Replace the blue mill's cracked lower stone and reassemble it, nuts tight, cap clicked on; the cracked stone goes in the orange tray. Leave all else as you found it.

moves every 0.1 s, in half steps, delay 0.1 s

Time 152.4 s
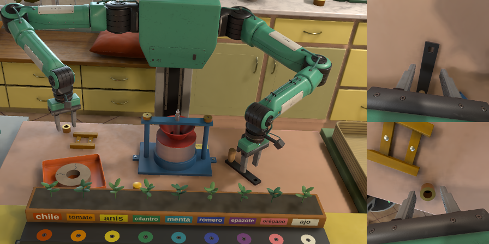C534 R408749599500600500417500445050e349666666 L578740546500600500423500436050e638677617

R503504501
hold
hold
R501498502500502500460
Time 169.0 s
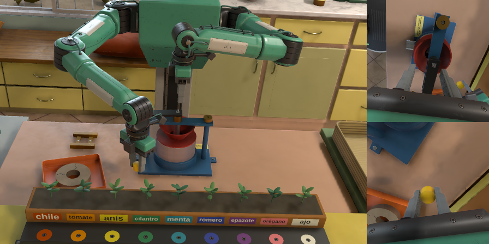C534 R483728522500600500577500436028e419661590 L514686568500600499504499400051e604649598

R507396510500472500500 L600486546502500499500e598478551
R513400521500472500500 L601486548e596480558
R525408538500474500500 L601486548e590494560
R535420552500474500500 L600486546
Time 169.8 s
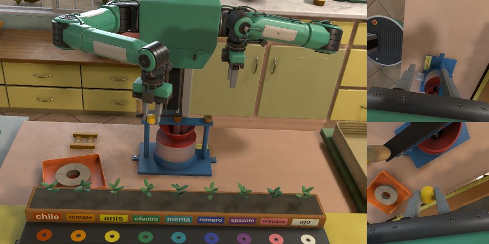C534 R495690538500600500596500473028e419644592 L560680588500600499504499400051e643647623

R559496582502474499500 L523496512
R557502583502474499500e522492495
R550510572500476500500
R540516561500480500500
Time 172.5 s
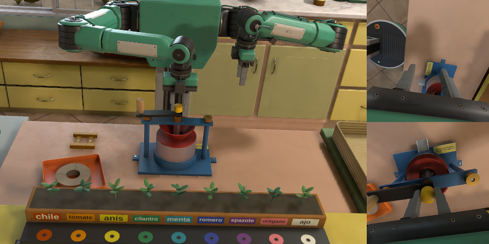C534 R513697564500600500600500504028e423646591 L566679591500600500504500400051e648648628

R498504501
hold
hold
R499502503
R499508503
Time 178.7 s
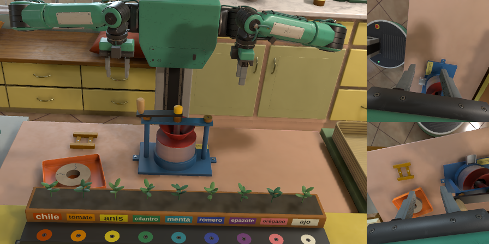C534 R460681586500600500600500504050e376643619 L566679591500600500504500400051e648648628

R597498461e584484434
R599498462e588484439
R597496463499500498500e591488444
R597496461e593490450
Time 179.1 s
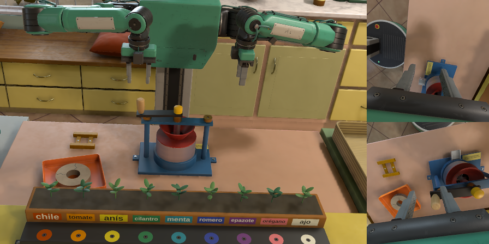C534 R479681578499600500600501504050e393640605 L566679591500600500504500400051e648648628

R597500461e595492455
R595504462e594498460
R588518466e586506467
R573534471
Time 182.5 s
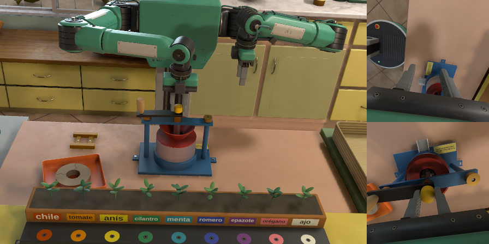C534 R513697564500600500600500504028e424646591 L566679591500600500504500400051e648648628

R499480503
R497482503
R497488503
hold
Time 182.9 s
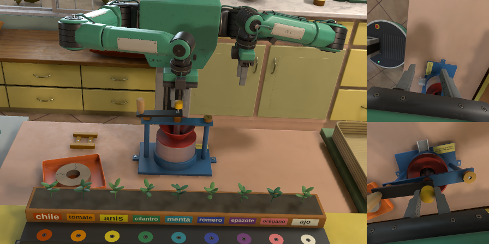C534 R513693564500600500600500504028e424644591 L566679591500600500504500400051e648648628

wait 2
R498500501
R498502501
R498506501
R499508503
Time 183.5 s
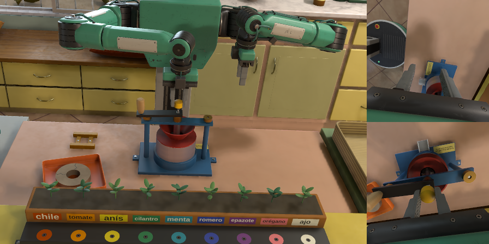C534 R513693564500600500600500504028e424644591 L566679591500600500504500400051e648648628

R499510503
R499508503
R499508503
R499508503
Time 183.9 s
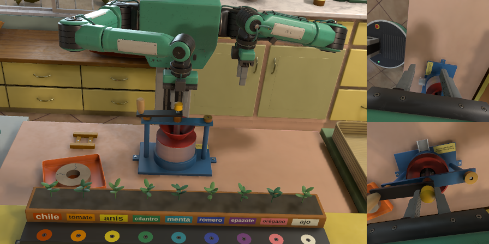C534 R513695564500600500600500504028e424645591 L566679591500600500504500400051e648648628

R496510501
R496510501
R499510503
R499508503
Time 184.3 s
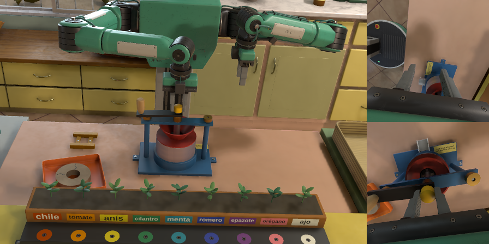C534 R513698564500600500600500504028e423646591 L566679591500600500504500400051e648648628

R499504503
R499498503
hold
hold
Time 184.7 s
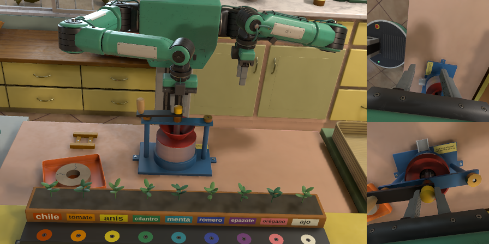C534 R513699564500600500600500504028e423647590 L566679591500600500504500400051e648648628

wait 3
R499502503
R499506503
R499510503
R497512503
hold
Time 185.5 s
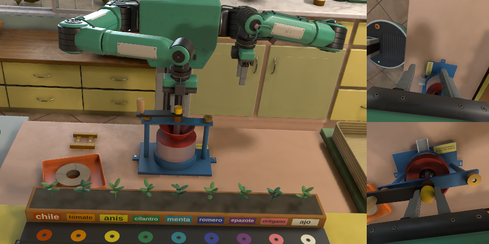C534 R513699564500600500600500504028e423647590 L566679591500600500504500400051e648648628

R499512503
hold
hold
R499516503
R497522503
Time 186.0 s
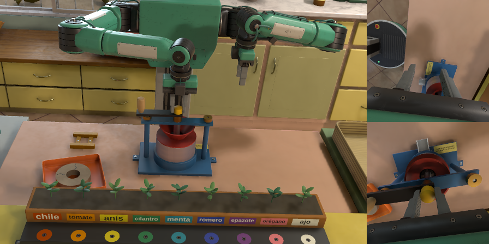C534 R513699564500600500600500504028e424647590 L566679591500600500504500400051e648648628

R497528503
R499532503
R499534503
hold
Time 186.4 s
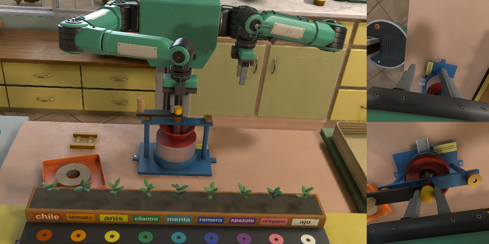C534 R513699564500600499600500504028e424647590 L566679591500600500504500400051e648648628

hold
R497526503
R497518503
R497510503
R497502503
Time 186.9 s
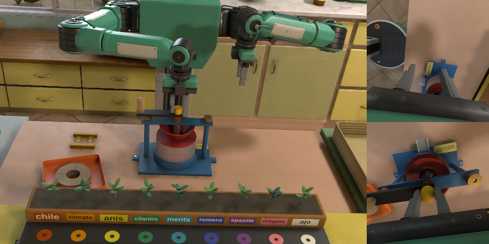C534 R513699564500600500600500504028e424647590 L566679591500600500504500400051e648648628

R499496503
R499494503
hold
hold
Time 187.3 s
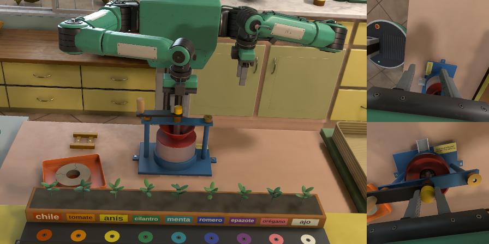C534 R513699564500600500600500504028e424647590 L566679591500600500504500400051e648648628

hold
R497494503
hold
R499494503
R499498503
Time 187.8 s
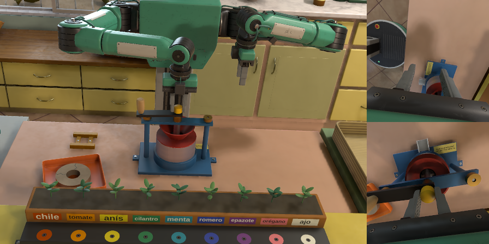C534 R513698564500600500600500504028e423647590 L566679591500600500504500400051e648648628

hold
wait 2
R499490503
R499482503
R499480503
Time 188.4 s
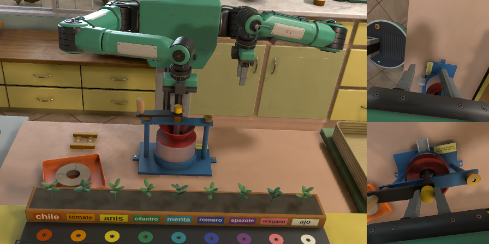C534 R513697564500600500600500504028e423646590 L566679591500600500504500400051e648648628

R499482503
R499488503
hold
hold
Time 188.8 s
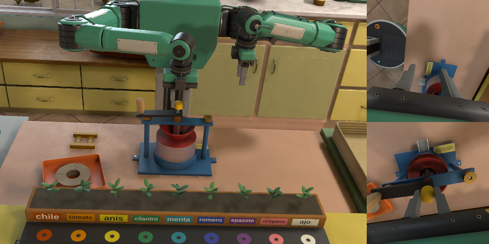C534 R513694564500600500600500504028e424645591 L566679591500600500504500400051e648648628

hold
R497500503
R496502501
R498506501
R498508501
R499508503
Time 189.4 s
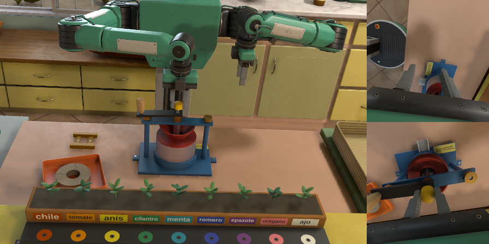C534 R513695564500600500600500504028e424645591 L566679591500600500504500400051e648648628

R499508503
R499508503
R499508503
R499508503
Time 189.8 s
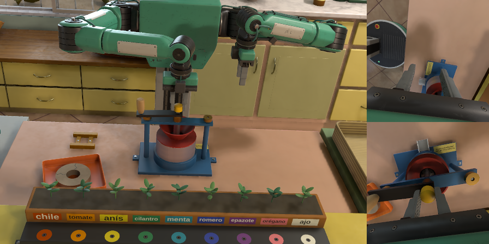C534 R513697564500600500600500504028e424646590 L566679591500600500504500400051e648648628

R496508501
hold
R499500503
hold
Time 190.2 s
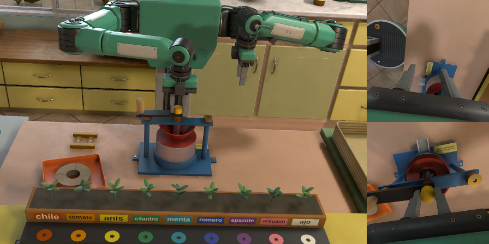C534 R513699564500600500600500504028e423647590 L566679591500600500504500400051e648648628

hold
R499504503
R499508503
R499514503
R499518503
hold
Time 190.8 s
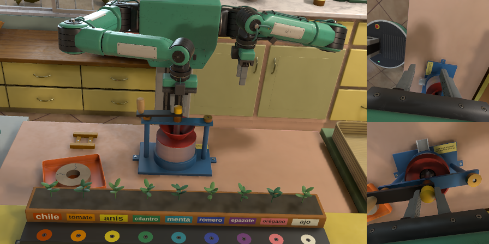C534 R513699564500600500600500504028e423648590 L566679591500600500504500400051e648648628

hold
R499510503
R499504503
R499500503
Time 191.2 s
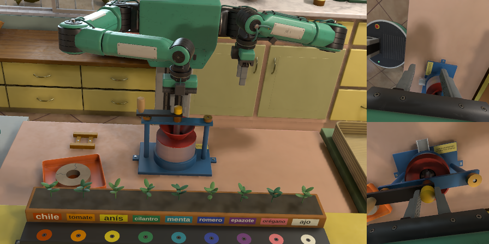C534 R513699564500600500600500504028e423648590 L566679591500600500504500400051e648648628

R497496503
hold
R499496503
hold
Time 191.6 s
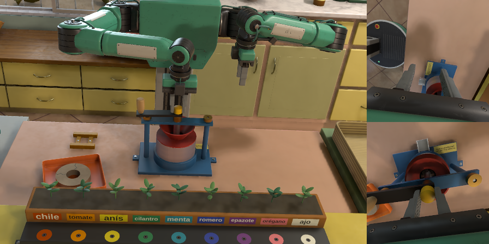C534 R513699564500600500600500504028e423648590 L566679591500600500504500400051e648648628

hold
R499498503
R499502503500500500522
hold
hold
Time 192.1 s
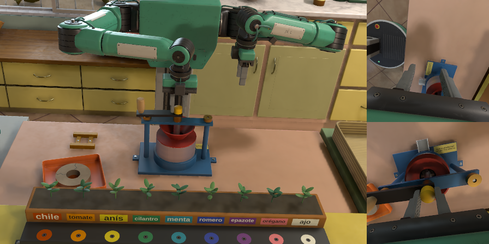C534 R513699564500600500600500504029e423648590 L566679591500600500504500400051e648648628

hold
hold
hold
R497478503
R497456503
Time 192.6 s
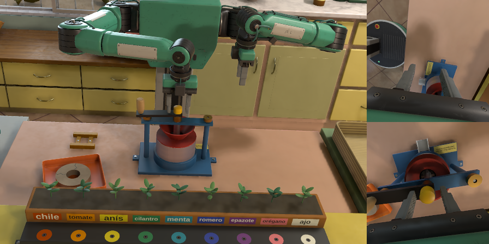C534 R513699564500600500600500504050e423648590 L566679591500600500504500400051e648648628

R493432504
R484420509e493460511
R458430520e468462518
R434454529
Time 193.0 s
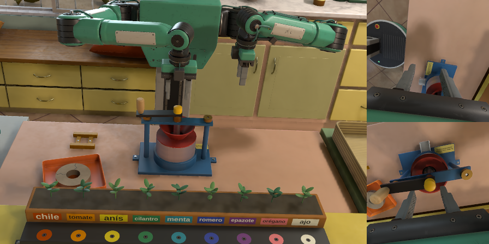C534 R511684565500600500600500504050e423641592 L566679591500600500504500400051e648648628

R413480536
R401494539
R401500544
R402500543
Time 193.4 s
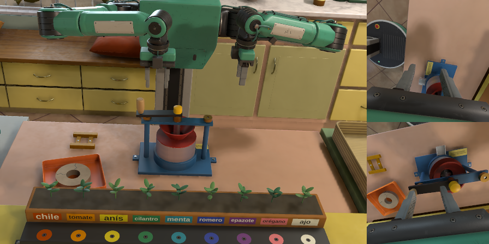C534 R492680572500600500600500504050e406639598 L566679591500600500504500400051e648648628

R402500543e412510553
R401500544
R402500543
R411502538
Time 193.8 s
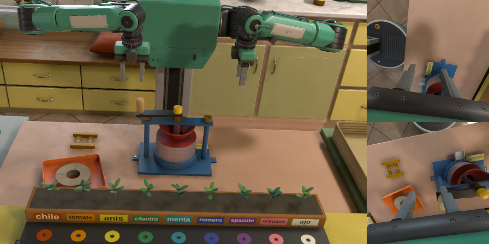C534 R473680580501600500600499504050e386642610 L566679591500600500504500400051e648648628

R432500530
R454498521
R478498511
hold
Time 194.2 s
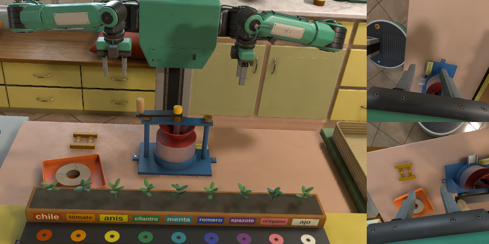C534 R457680586501600500600499504050e373646621 L566679591500600500504500400051e648648628

hold
hold
hold
R501500504
hold
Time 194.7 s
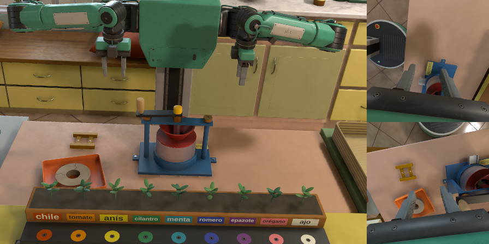C534 R457680586500600501600500504050e373646622 L566679591500600500504500400051e648648628

hold
hold
R501498502
hold
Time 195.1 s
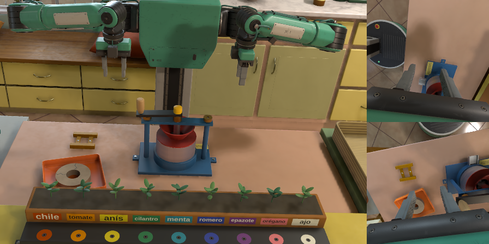C534 R457681587500600501600500504050e373646621 L566679591500600500504500400051e648648628

hold
hold
hold
hold
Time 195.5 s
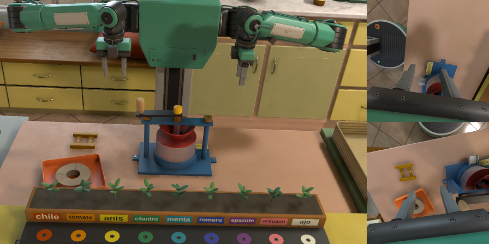C534 R457681587500600501600500504050e373646621 L566679591500600500504500400051e648648628

done
